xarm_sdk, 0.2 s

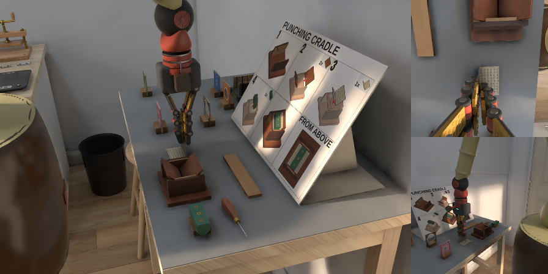R 480 85 49, 0 -1 -100, -100 2 0, 1. Camera 298 -777 509, 23 85 -47, 96 -29 -4
arm.set_servo_cartesian([480.0, 84.7, 48.8, 179.9, -0.4, -91.1])
arm.set_gripper_position(5)

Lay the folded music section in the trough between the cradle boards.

arm.set_servo_cartesian([480.4, 84.3, 58.5, 179.7, -0.2, -91.1])
arm.set_gripper_position(0)
